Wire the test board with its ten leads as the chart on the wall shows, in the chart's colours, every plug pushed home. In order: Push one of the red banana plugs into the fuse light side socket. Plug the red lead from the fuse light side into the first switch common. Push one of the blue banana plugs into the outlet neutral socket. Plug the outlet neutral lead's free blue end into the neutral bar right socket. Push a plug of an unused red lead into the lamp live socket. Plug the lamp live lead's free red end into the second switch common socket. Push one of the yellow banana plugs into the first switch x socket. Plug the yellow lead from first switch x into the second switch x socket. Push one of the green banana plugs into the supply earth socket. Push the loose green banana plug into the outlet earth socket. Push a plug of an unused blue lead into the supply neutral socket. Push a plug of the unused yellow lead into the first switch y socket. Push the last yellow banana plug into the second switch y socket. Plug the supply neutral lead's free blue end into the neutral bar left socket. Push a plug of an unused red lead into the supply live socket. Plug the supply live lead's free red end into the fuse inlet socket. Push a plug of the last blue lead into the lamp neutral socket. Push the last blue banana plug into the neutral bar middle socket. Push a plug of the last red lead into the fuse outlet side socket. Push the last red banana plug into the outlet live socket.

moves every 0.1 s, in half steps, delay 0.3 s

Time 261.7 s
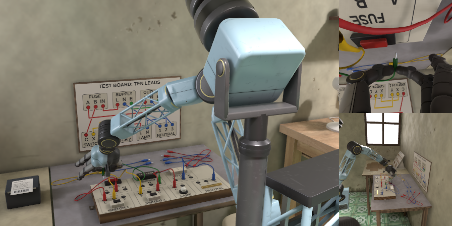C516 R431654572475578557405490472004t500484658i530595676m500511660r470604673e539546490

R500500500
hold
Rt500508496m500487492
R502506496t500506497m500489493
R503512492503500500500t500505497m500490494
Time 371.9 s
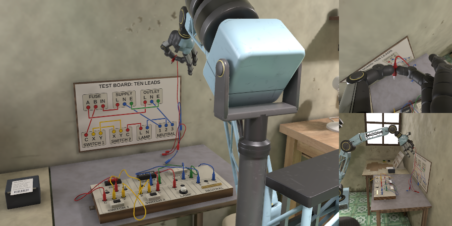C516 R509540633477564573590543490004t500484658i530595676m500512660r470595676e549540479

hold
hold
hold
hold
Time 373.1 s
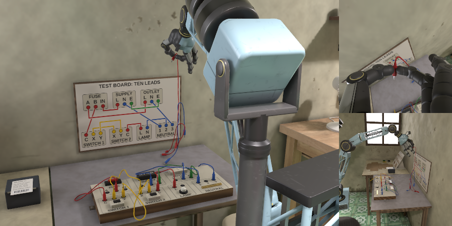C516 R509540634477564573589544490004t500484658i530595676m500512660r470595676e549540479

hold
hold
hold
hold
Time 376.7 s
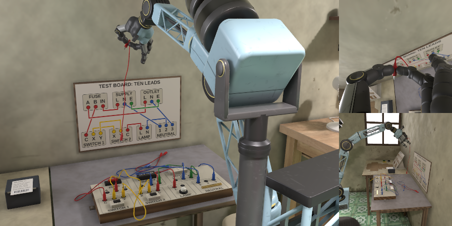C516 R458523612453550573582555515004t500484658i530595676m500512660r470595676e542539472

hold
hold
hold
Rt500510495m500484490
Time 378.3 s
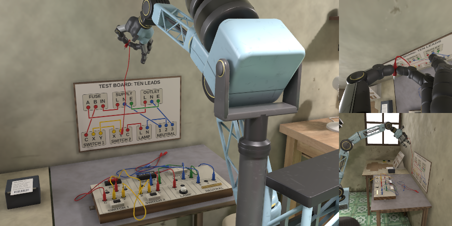C516 R458523612453550573582555515004t500485658i530595676m500512660r470595676e542539472

hold
hold
hold
hold
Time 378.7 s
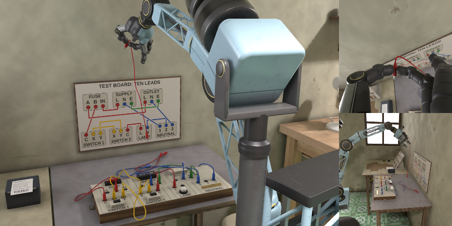C516 R458523612453550573582555515004t500485658i530595676m500512660r470595676e542539472

hold
hold
hold
hold
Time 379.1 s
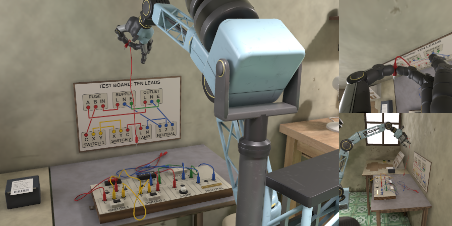C516 R458523612453550573582555515004t500485658i530595676m500512660r470595676e542539472

hold
hold
hold
hold
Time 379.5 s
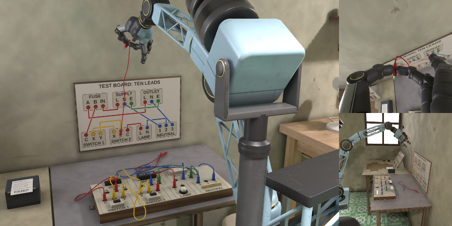C516 R458523612453550573582555515004t500485658i530595676m500512660r470595676e542539472

hold
hold
hold
hold
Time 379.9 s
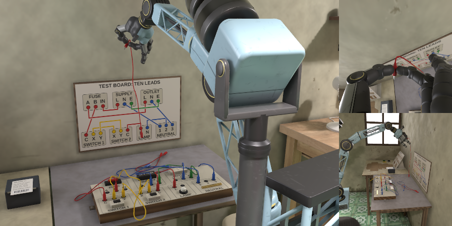C516 R458523612453550573582555515004t500485658i530595676m500512660r470595676e542539472

hold
hold
hold
hold
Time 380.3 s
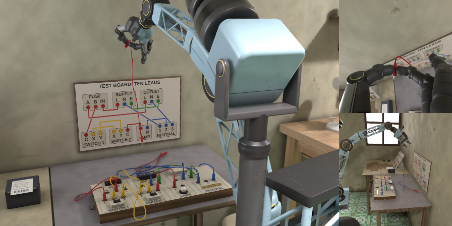C516 R458523612453550573582555515004t500485658i530595676m500512660r470595676e542539472

hold
hold
hold
hold
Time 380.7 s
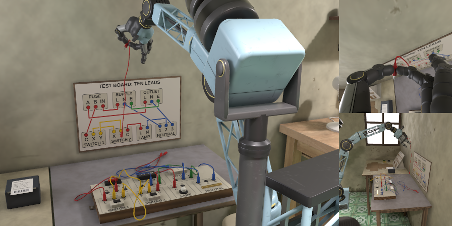C516 R458523612453550573582555515004t500485658i530595676m500512660r470595676e542539472

hold
hold
hold
hold
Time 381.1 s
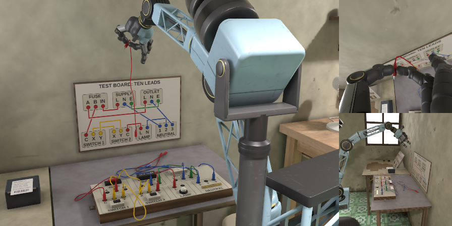C516 R458523612453550573582555515004t500485658i530595676m500512660r470595676e542539472

hold
hold
hold
hold
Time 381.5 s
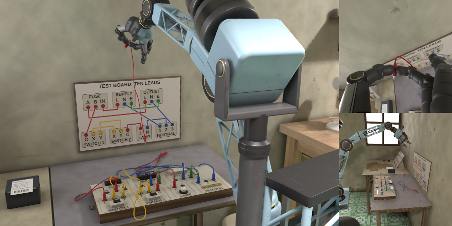C516 R458523612453550573582555515004t500485658i530595676m500512660r470595676e542539472

hold
hold
hold
hold
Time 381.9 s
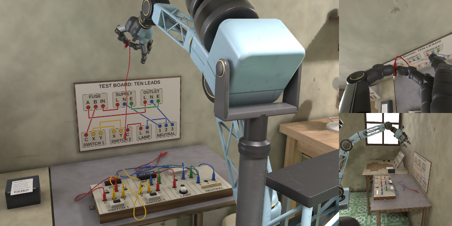C516 R458523612453550573582555515004t500485658i530595676m500512660r470595676e542539472

hold
hold
hold
hold
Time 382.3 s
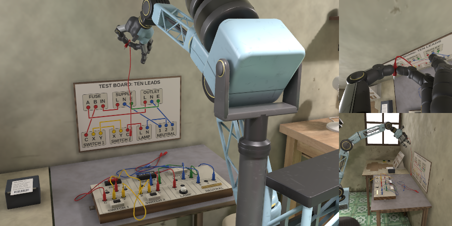C516 R458523612453550573582555515004t500485658i530595676m500512660r470595676e542539472

hold
hold
hold
hold
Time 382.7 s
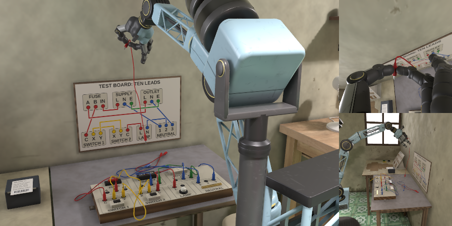C516 R458523612453550573582555515004t500485658i530595676m500512660r470595676e542539472

hold
hold
hold
hold
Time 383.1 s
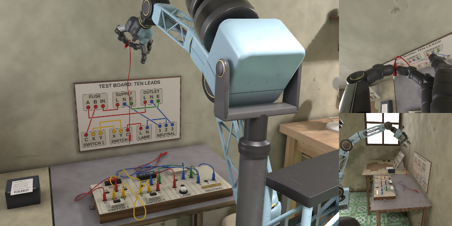C516 R458523612453550573582555515004t500485658i530595676m500512660r470595676e542539472

hold
hold
hold
hold
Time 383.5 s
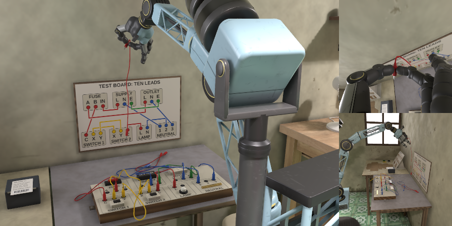C516 R458523612453550573582555515004t500485658i530595676m500512660r470595676e542539472

hold
hold
hold
hold
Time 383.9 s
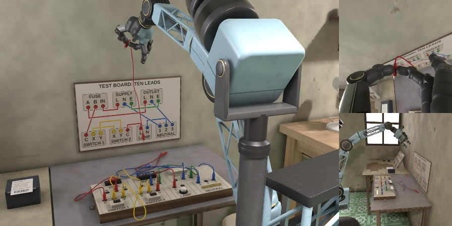C516 R458523612453550573582555515004t500485658i530595676m500512660r470595676e542539472

hold
hold
hold
hold
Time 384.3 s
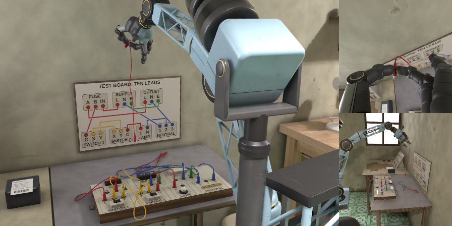C516 R458523612453550573582555515004t500485658i530595676m500512660r470595676e542539472

hold
hold
hold
hold
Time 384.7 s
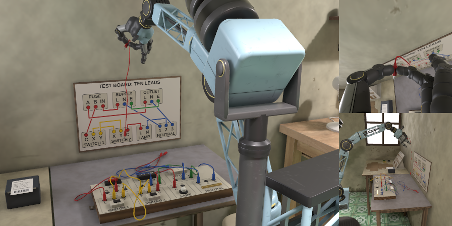C516 R458523612453550573582555515004t500485658i530595676m500512660r470595676e542539472

hold
hold
hold
hold
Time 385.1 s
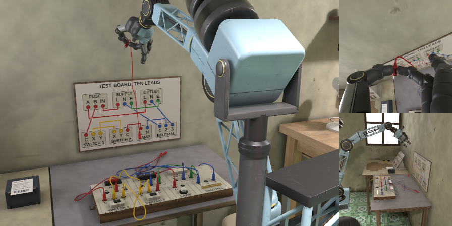C516 R458523612453550573582555515004t500485658i530595676m500512660r470595676e542539472

hold
hold
hold
hold
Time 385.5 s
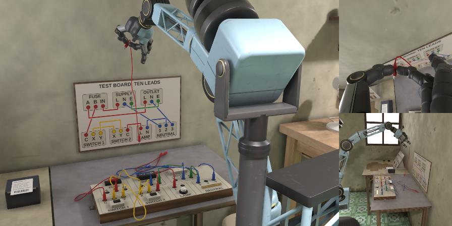C516 R458523612453550573582555515004t500485658i530595676m500512660r470595676e542539472

hold
hold
hold
hold
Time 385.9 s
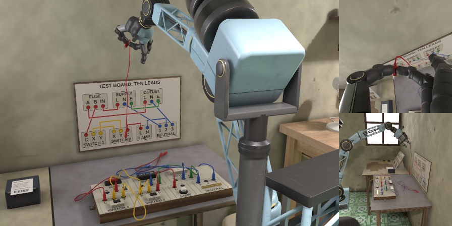C516 R458523612453550573582555515004t500485658i530595676m500512660r470595676e542539472

hold
hold
hold
hold
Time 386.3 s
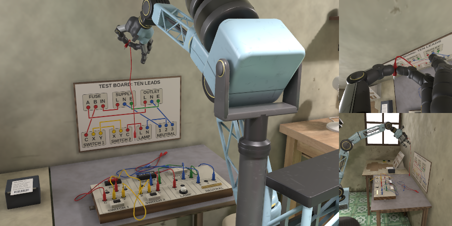C516 R458523612453550573582555515004t500485658i530595676m500512660r470595676e542539472

hold
hold
hold
hold
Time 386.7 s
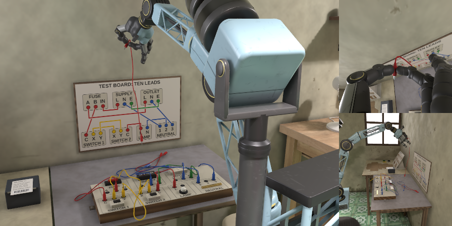C516 R458523612453550573582555515004t500485658i530595676m500512660r470595676e542539472

hold
hold
hold
hold
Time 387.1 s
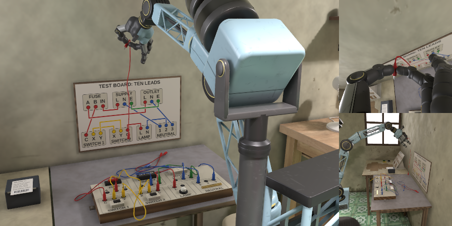C516 R458523612453550573582555515004t500485658i530595676m500512660r470595676e542539472

hold
hold
hold
hold
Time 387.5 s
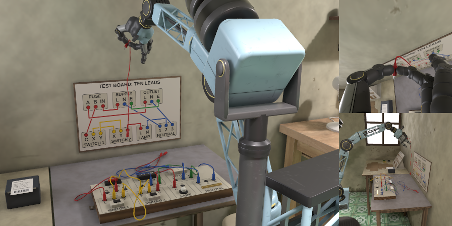C516 R458523612453550573582555515004t500485658i530595676m500512660r470595676e542539472

hold
hold
hold
hold
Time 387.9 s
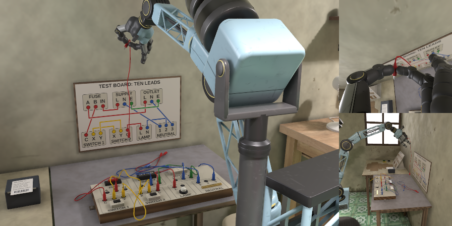C516 R458523612453550573582555515004t500485658i530595676m500512660r470595676e542539472

hold
hold
hold
hold
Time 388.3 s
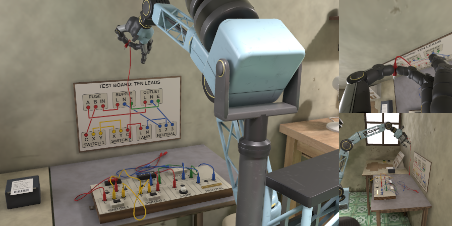C516 R458523612453550573582555515004t500485658i530595676m500512660r470595676e542539472

hold
hold
R480508491500498500500
R458516482501494499500
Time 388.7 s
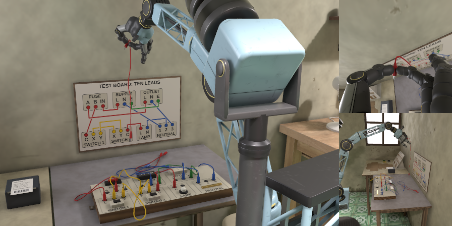C516 R458523612453550573582555515004t500485658i530595676m500512660r470595676e542539472

R434526471503490497500
R426532468503486497500m500485491
R417534463501486499500
R415534462501486499500
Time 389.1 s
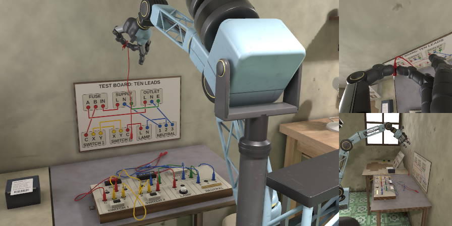C516 R454525610452550572582555517004t500485658i530595676m500512660r470595676e542539471

R415534462503486497500
R416534464503484497500
R417534463503484497500
R419536464501486499500
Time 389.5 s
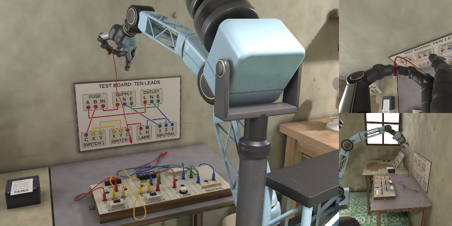C516 R436532603446550567581553526004t500485658i530595676m500512660r470595676e538540470

R423536463500486497500
R433538462497486494500
R461542459493490490500
R490550457488494484500
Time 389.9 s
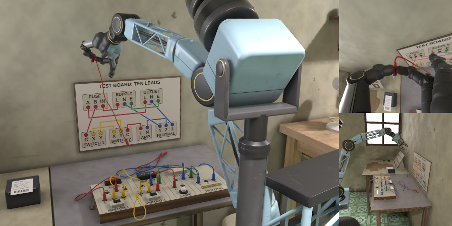C516 R422538597441550563579551534004t500485658i530595676m500512660r470595676e534541471

R511554454482496478500
R524554453479496475500
R528556457477496475500
R529560455475496474500
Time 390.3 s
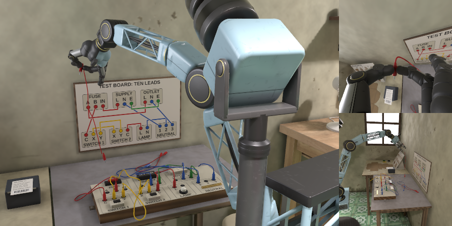C516 R413548587441558556581546537004t500485658i530595676m500512660r470595676e531542470

R528570457474496470500
R527580455473494465500
R527588455470494462500
R528592457467494460500
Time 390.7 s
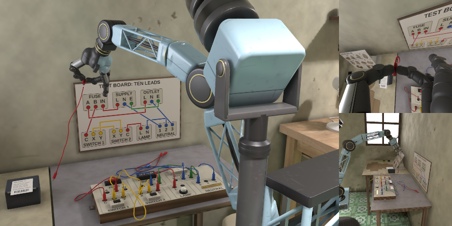C516 R417559579449573546586539533004t500485658i530595676m500512660r470595676e531542470

R531594457466494458500
R529596458466496458500
R529592461469498458500
R525586468475500463500
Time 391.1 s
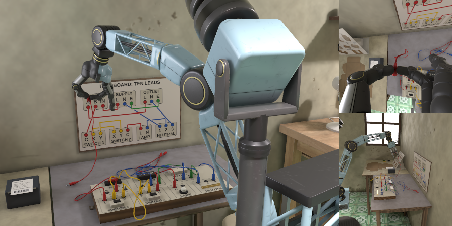C516 R423576569467590529592524530004t500485658i530595676m500512660r470595676e526544473

R519580485495500472500
R513574502517498481500e501492480
R510576513534496490500e526476467
R505584523545494496500e541472464
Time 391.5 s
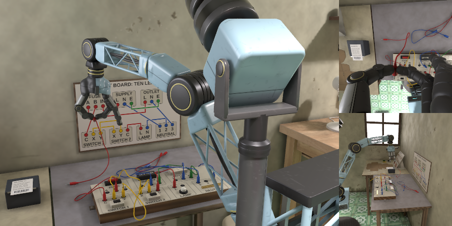C516 R429594561492599509596505529004t500485658i530595676m500512660r470595676e518549478

R504592524548490498500e542474466
R501592521550488500500e536478471
R502592523548488501500e526484478
R501594521544490503500e513490485
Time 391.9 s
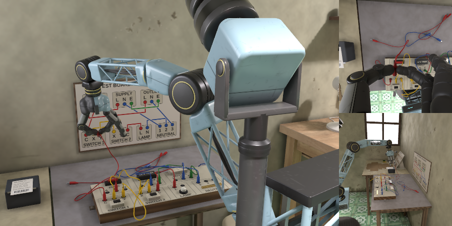C516 R431611564501596527595491530004t500485658i530595676m500512660r470595676e521546473

R499594520537490504500e500498494
R500592517527492502500e490504504
R500582511518494502500e484508507
R501570507511496500500e481510507
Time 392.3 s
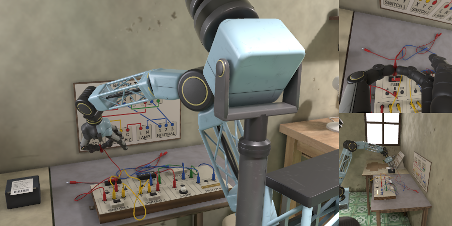C516 R432629569499583555592480533004t500485658i530595676m500512660r470595676e526543469

R501558501e486510511
R501550501e487510512
R501540501e488508511
R500532500
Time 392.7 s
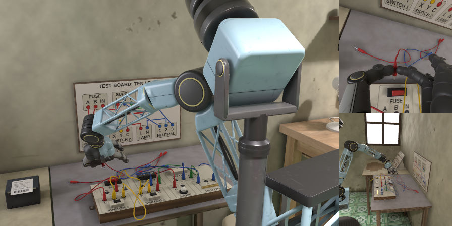C516 R432647572496575567591475534004t500485658i530595676m500512660r470595676e522545471

R500518500
hold
hold
hold
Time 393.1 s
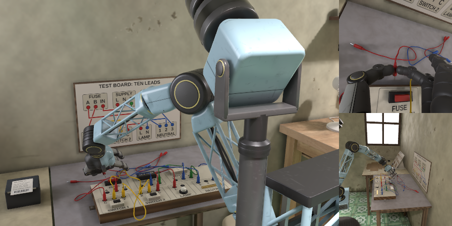C516 R431654572495574567591475534004t500485658i530595676m500512660r470595676e520547473

hold
R503506494501500501500t500508495m500487493r500499500
R505512487503498503500t500507496m500489494e504496499
R506516483504498502500t500506496m500491495e504496496
R505516485504498502500t500505497m500492496e503496494
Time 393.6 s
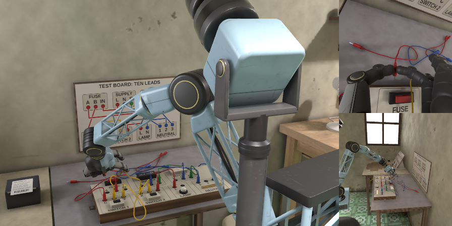C516 R432655572495574567591476534004t500485658i530595676m500512660r470595676e520547473

R505514485
R506508486500500500500m500493496
R504498490490504496500m500493497
R502492493478508491500t500504498r500501500
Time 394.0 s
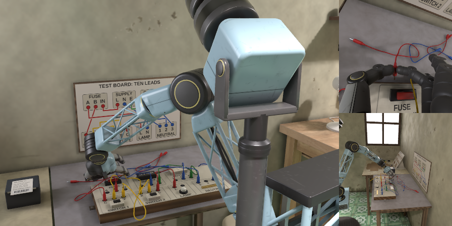C516 R433658569493572569591476534004t500485658i530595676m500512660r470594676e520546472

R499488496471508489500i500501500
R500490497468508489500i500502499r500502499
R500490497469508488500i500502499m500493496r500502499
R500492497469508488500
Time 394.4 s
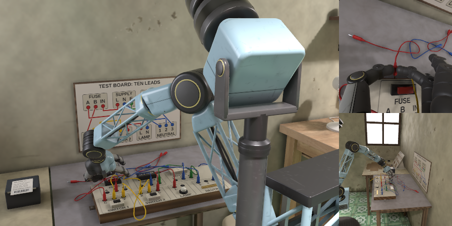C516 R433657567499580560591476533004t500485659i530595676m500512661r470595676e521547475

R499492496469508488500i500502499r500502499
R502494496468508489500r500502499
R500494497469508488500i500502499
R502494496469508488500r500502499
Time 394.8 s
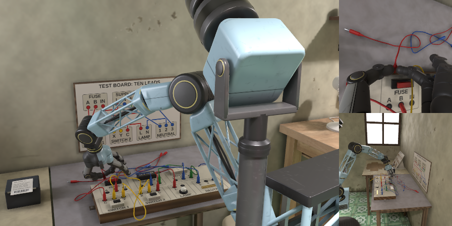C516 R433656566507589544591476534004t500485659i530597675m500512661r470597675e520549480

R500496494469508488500
R503498497466508488500
R503498497468508486500
R503498497469508488500
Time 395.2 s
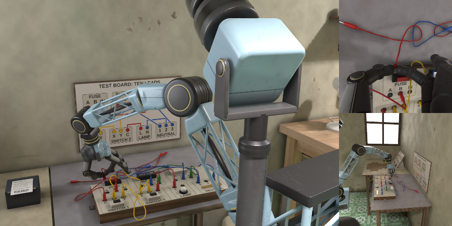C516 R433655564516596524591476534004t500485659i530598674m500512661r470599674e516554488

R503498494469508488500
R504498496471508489500
R501502499480506491500
hold
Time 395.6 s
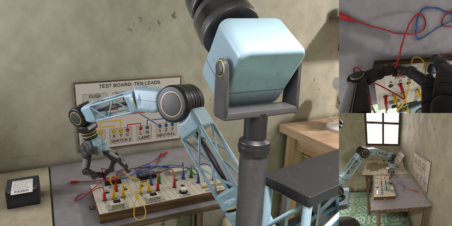C516 R434654562525597502591476534004t500485659i530599674m500512661r470599674e511561497

hold
hold
hold
hold
